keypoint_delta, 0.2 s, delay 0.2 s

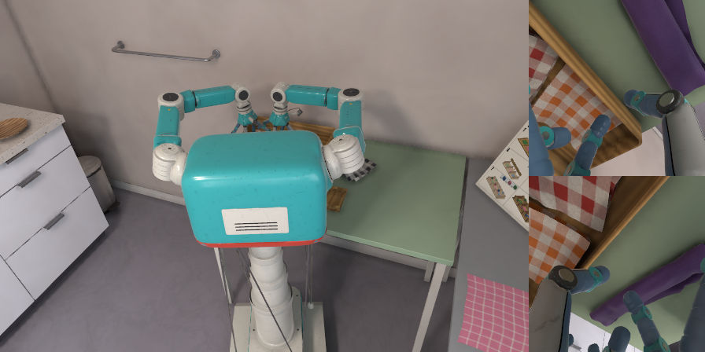R -23 957 1464, -11 99 6, -49 0 -87, 23, tips 0 -18 123, 97 0 108, 0 18 123, -96 0 108. L -139 956 1482, 11 99 2, -32 5 -94, 22, tips 0 18 123, 96 0 108, 0 -18 124, -92 0 112. Base. Camera 1095, -6 62 78, 100 9 0

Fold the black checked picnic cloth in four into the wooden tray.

R507495491496501492500498490t500500500i500500500m500500500r500500500 L506494485502499497495502490t500501500i500500500m500500500r496500496 B500500500
